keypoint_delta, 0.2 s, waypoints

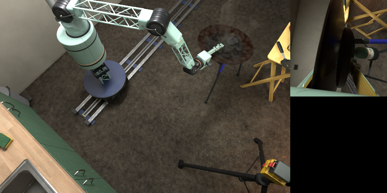R 493 1244 957, 77 15 62, -12 99 -9, 51. Base. Camera 1981, -9 91 40, 100 10 0

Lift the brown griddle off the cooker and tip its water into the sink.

R501504503498510498501490500 B500500500
